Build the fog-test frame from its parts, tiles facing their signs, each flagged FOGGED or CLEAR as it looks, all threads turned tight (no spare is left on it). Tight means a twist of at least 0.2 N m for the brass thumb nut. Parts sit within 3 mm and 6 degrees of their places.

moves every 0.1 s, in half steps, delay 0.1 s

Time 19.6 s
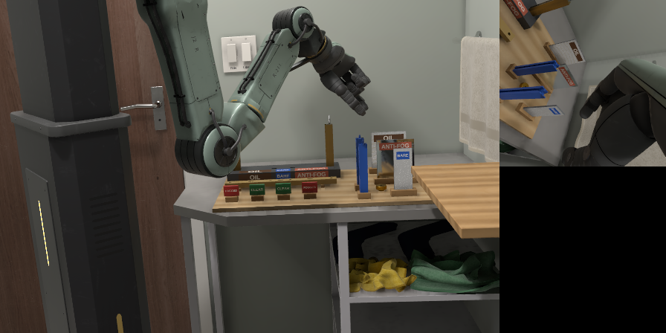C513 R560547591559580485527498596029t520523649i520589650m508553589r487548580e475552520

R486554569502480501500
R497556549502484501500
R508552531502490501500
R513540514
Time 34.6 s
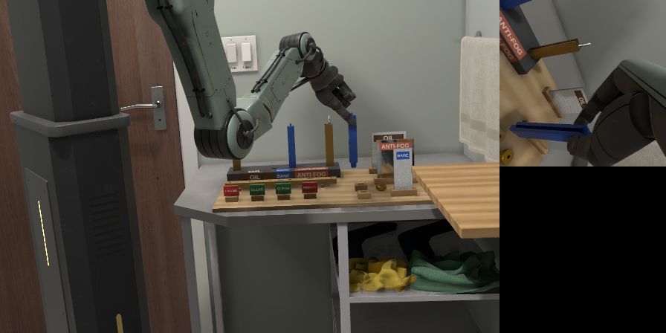C513 R559558629561579495511497599003t519538648i522567650m508553577r487550569e483548536

R422466549502500501500m500501499r500501499
R418474550
R417484552
R420490557
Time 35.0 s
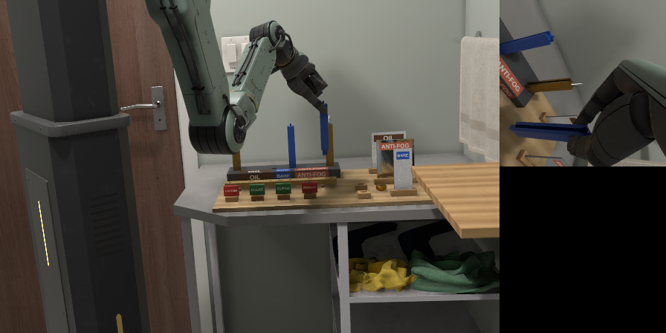C513 R539551642561579496511497599004t519538648i522567650m508554576r487551568e478546544

R423498562
R426506567502500501500
R431516570
R437522572
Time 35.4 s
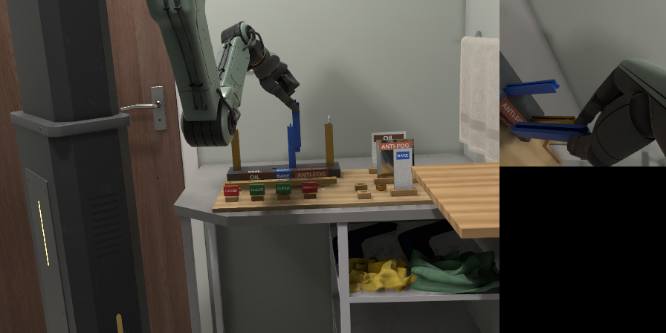C513 R524552655561579496512496599004t519538648i522567650m508554576r487551568e474544551

R443526574
R450530569502498501500
R462534556
R475536539
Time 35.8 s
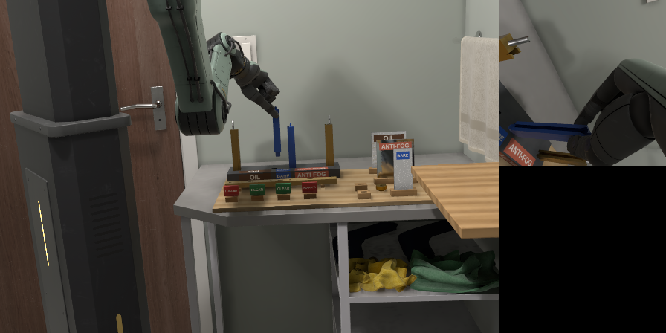C513 R512558671561579496512496599004t519538648i522567650m508554576r487551568e470539560

R488532520
R496524507
R499516502
hold
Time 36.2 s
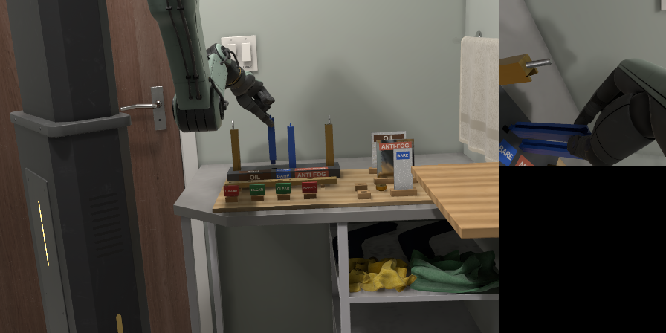C513 R509564675561580496511496599004t519538648i522567650m508554576r487551568e469538563

R502502501
Rt503518494i503484494
R501500498
hold
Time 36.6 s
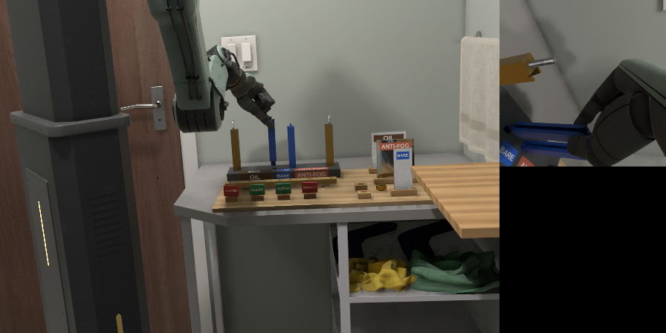C513 R510565675560580497511496599003t520538648i522568650m508554576r487551568e469538563

R500500500
R501502502498504499500
R501504504496508499500
R499506504
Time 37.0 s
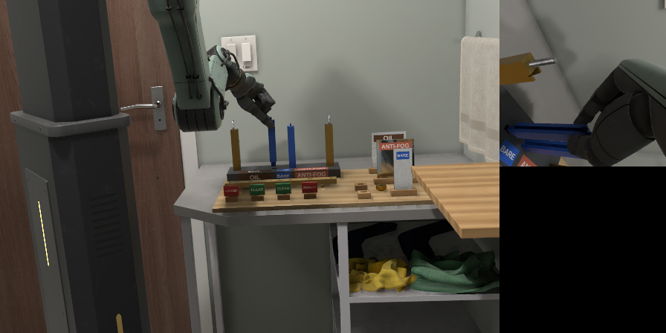C513 R510565675560579495513496599003t520539648i522568650m508554576r487551568e469538563

R499508502498502499500
R502508499
R501508498
R501510498
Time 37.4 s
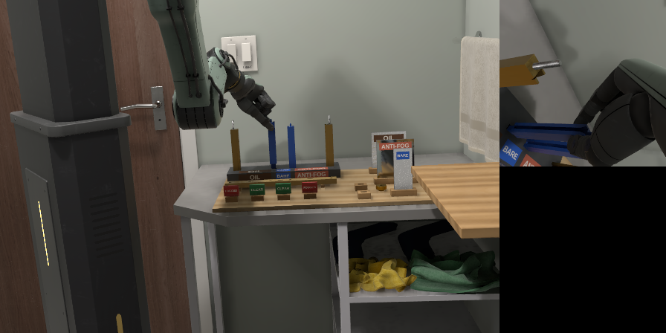C513 R510567675561579493515498599003t520539648i522568650m508554576r487551568e468537565

R500512500
R500516500
R500500500 B500500500
hold
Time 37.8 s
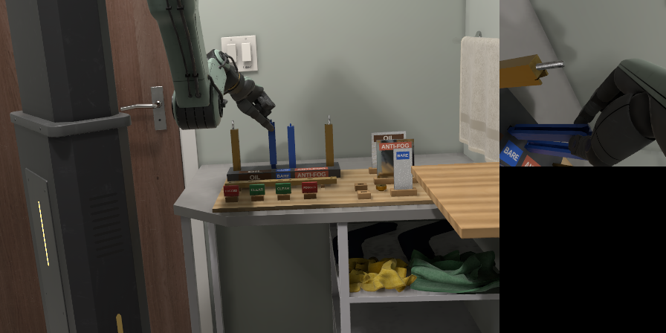C513 R509568676561579493515497599003t518540648i522568650m508554576r487551568e468537565

hold
hold
hold
Rt504517495
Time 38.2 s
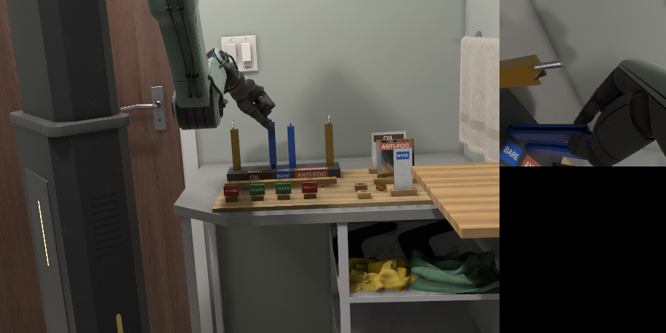C513 R510567675561579493515497599003t519539648i522568650m508554576r487551568e468537565

R502500501
R502494501
R501486498
R500486500
R500494500
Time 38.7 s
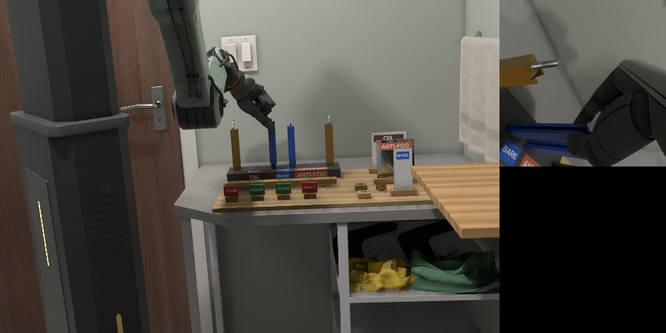C513 R510566675561579493515498599003t520539648i522568650m508554576r487551568e468537565

hold
hold
hold
R501502498504498499500
R501504498506496500500
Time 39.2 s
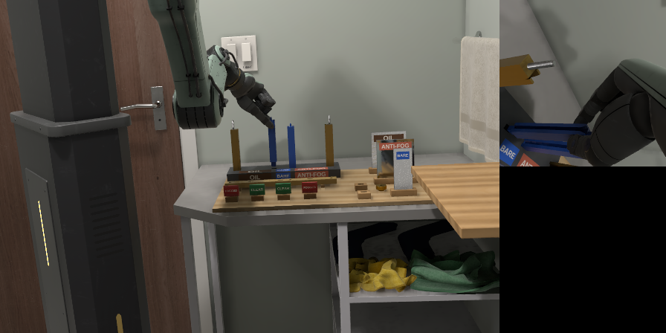C513 R510565675561579493515498599003t520539648i522568650m508554576r487551568e468536565

R501506496
R501508498
R500510500
R500510500
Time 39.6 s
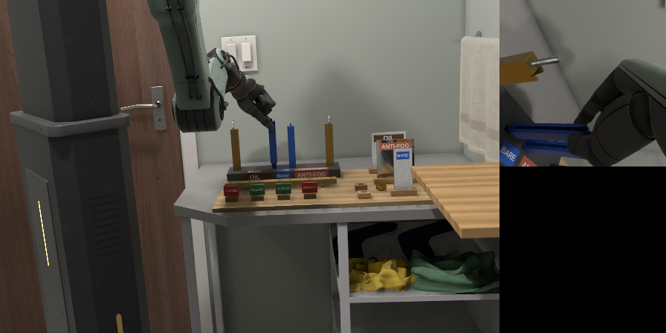C513 R510567675561579496513495599003t520539648i522568650m508554576r487551568e469538563

R498508499
R500508500
R500508500
R500510500
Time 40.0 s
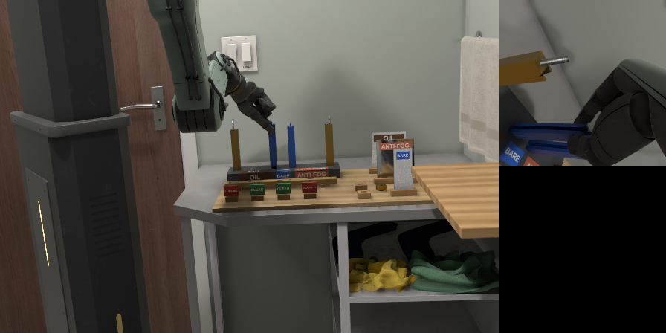C513 R510569675561579496513495599003t520539648i522568650m508554576r487551568e469538563

R500510500
R500508500
hold
hold
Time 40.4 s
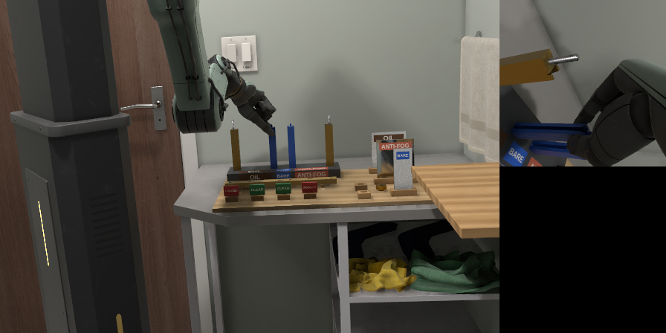C513 R510571675561579496513495599003t520539648i522568650m508554576r487551568e468538562

R500502500t503513497i502487496
Rt501504499i500496499
Rt500499500i500501500
R501502498500498500500
Rt500499500
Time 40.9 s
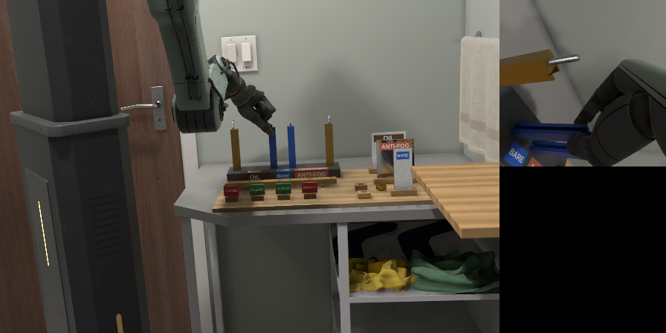C513 R510571675561579496513495599006t520537648i522570651m508554576r487551568e469538562

Ri500501500
Rt501497500i500503500
Rt501493500i499509499m500499503r500499503
Rt500493500i498510499m500497505r500498507
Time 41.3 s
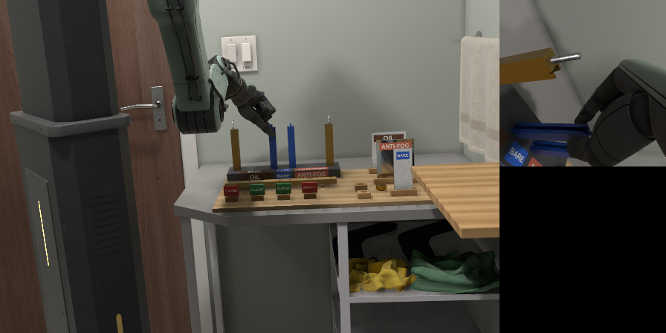C513 R510571675561579497512495599008t520536648i522572650m508554576r487551568e469538562

Rt499496500i498507500m500499509r500497508
Rt499500500m500501506r500498508
Rt500502500m500500504
Rm500500503r500500503
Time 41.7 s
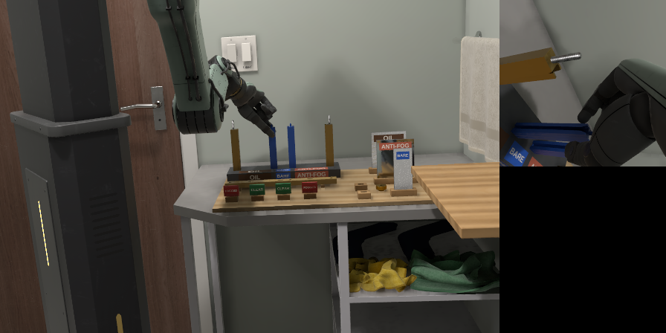C513 R510571675561579497512495599017t519531648i520581650m508553585r487548577e469538562

Rt500501500m499500503r500500502
hold
Rm500500503
hold
Rm500500502
R498496501t500497500i500503500
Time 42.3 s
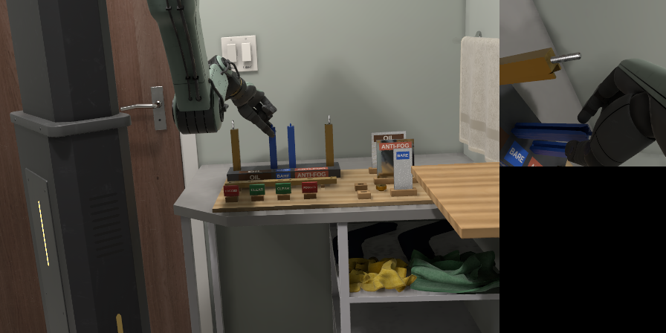C513 R510571675561579497512495599015t520532648i520581650m508552589r487548580e469538562

R491482502
R486466498t500497500
R483452495
R491442487
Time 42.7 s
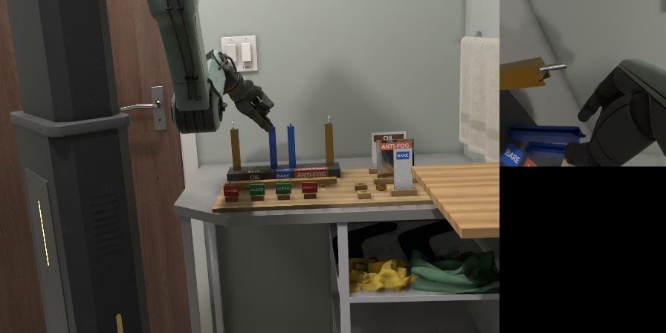C513 R508566675561579497512495599020t519529648i520583650m508552590r487548580e468538562

R513440468501502504500
R537448448502502507500
R557460435502502507500
R571474430500504506500
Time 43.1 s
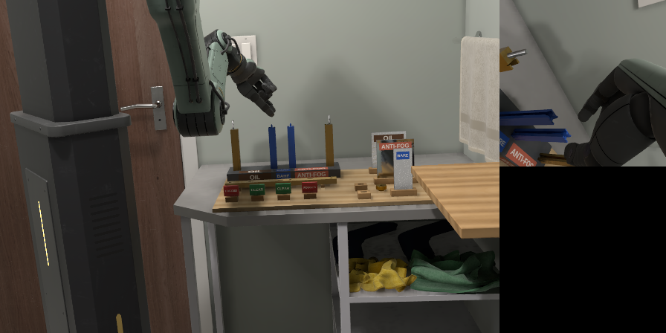C513 R512554667558581498513493599020t519529648i520583650m508552590r487548580e469540560

R577486430500504506500
R578494432501502504500
R580498433501502504500
R582500433
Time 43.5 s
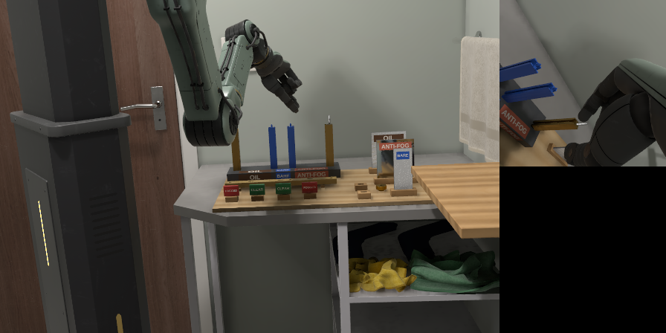C513 R531551650554584498515493599020t519529648i520583650m508552590r487548580e477544548

R582504435499502502500
R580506435501502504500
R579506437501502504500
R579510437501502504500
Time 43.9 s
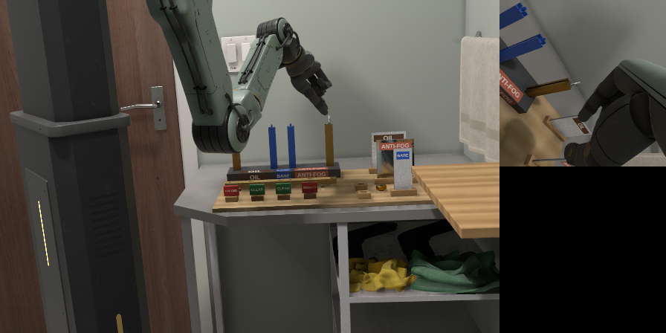C513 R547552637552585498516492598020t519529648i520583650m508552590r487548580e481546542

R581512437501502504500
R581514437501502504500
R581518439501502504500
R578520440501502504500
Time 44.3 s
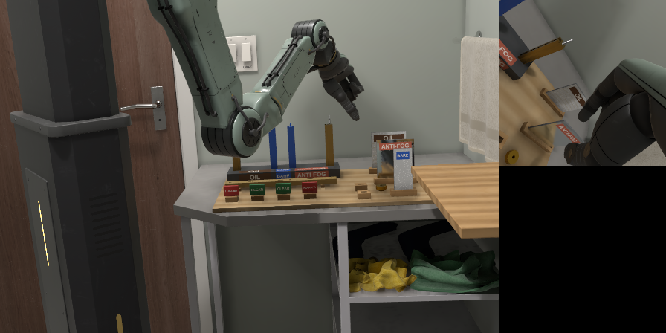C513 R565555623549587499517492598020t519529648i520583650m508552590r487548580e487547536

R578526442503502505500
R571532451503502505500
R557540464
R541542480
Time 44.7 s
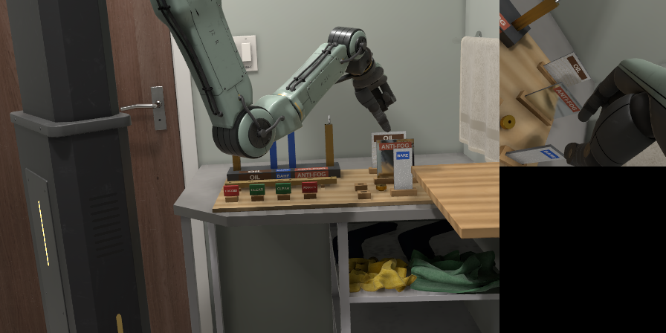C513 R581561611545589500519491598020t519529648i520583650m508552590r487548580e492547532

R521534491500500500500
R509522498
R504512499
hold
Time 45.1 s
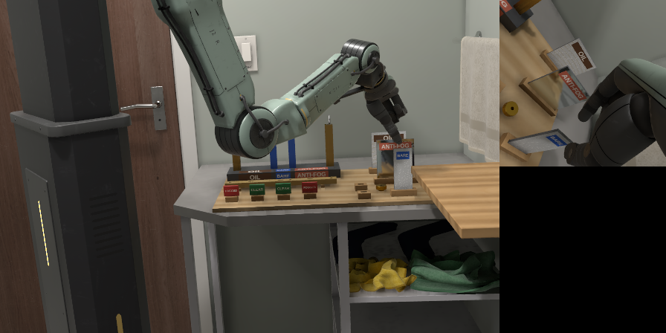C513 R586568609545589500518491598020t519529648i520583650m508552590r487548580e494546531

R500500500
hold
R500500500
hold
R502504501t500503500i500496500
R506514502t500505500i500494500
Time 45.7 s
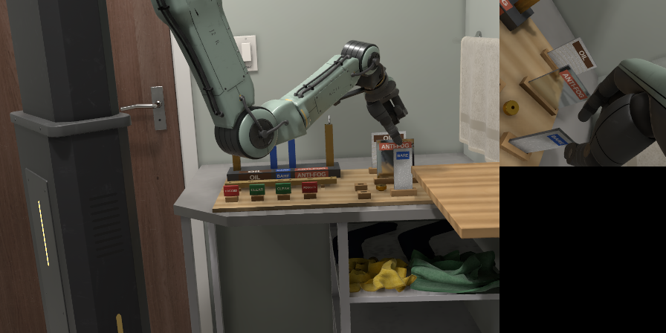C513 R586569609545589500519491598020t519529648i520583650m508552590r487548580e494547531

R508524500i500494500
R511530499499502502500t500504500i501494500
R511530499t500503500i501494500
R508526500t500503500i501494500
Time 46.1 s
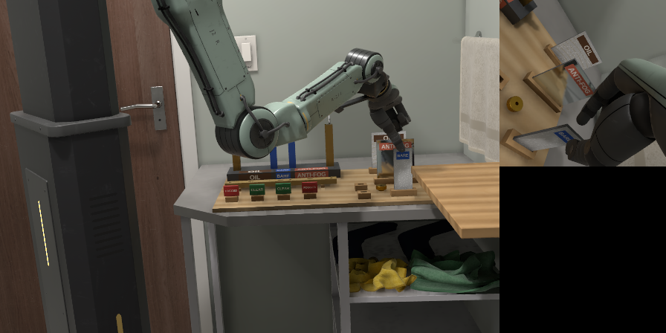C513 R588574609544590499519491598011t520534648i521576650m508552590r487548580e494546530

R506520500t500503500i500494500
Rt500504500i500494500
R500502500t500504500i501494500
Rt500504500i501494500
